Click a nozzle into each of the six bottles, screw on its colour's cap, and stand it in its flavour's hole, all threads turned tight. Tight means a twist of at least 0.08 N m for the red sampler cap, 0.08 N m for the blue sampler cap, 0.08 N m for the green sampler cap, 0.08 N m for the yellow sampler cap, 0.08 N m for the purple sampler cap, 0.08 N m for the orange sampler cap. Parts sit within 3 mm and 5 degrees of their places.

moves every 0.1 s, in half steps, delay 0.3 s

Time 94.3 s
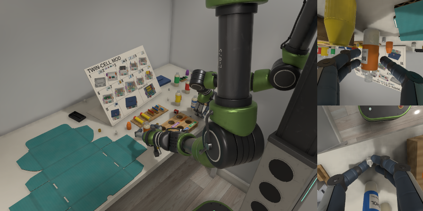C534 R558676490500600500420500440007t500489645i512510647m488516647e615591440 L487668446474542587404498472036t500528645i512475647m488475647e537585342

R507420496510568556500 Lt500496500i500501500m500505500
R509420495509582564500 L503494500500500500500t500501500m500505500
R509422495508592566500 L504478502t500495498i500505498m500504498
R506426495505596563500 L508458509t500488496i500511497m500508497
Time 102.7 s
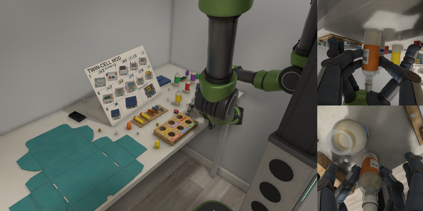C534 R556673493500600501596500529126t500425645i512574646m488574647e622591432 L556668492490544589401500488025t500523645i512480646m488481646e540589390

R504518496
R506526497
R507530496
R507532496
hold
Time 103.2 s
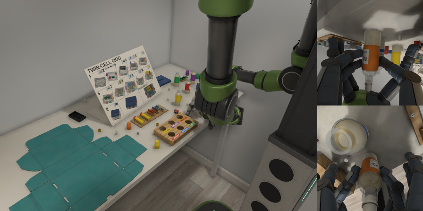C534 R556673493500600501596500529126t500425645i512574646m488574647e622591432 L556668492490544589401500488025t500523645i512480646m488481646e540589390

hold
hold
hold
R503508494
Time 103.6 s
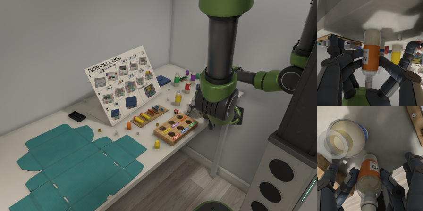C534 R556675493499600501596500529126t500425645i512574646m488574647e622591432 L556668491490544589401500488025t500523645i512480647m488481647e540589390

R502488496
R502454496
R500418497 L500494497
R499390499 L500468497
R499380496 L500436497
